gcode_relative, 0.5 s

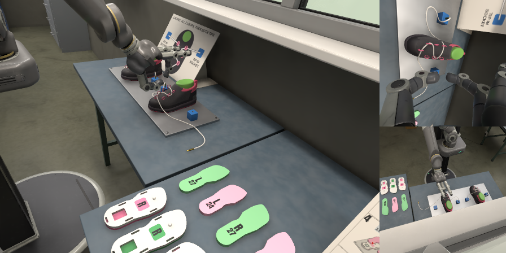R 518 -275 164, 67 -4 -74, 74 3 67, 13, tips 0 -19 158, 30 124 157, 0 17 160, -30 125 157. Base. Camera 50 -923 532, 56 59 -58, 76 -64 9

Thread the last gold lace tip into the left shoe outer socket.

G91 G1 X-23.0 Y-99.8 Z-22.0 A16.3 B1.3 C7.3 S13.4
